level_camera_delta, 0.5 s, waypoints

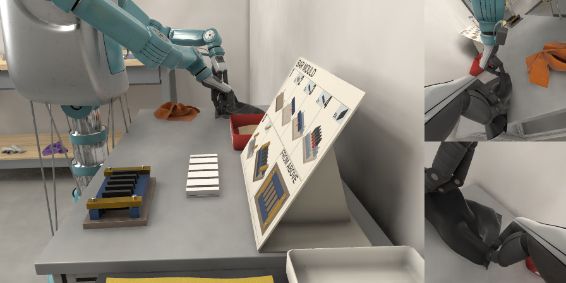R 25 359 1324, 0 100 0, 98 0 -18, 0, tips 15 37 125, 17 50 125, 6 45 62. L 20 311 1481, 0 100 0, -36 0 93, 0, tips 13 -48 120, 22 -47 123, 4 -55 125. Base. Camera 383, -1 34 94, 100 3 0

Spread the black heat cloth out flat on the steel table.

R498442492500491500500t504534483i506468481m500500500 L499468496500496500500t506481490i497513493m500511494 B500500500
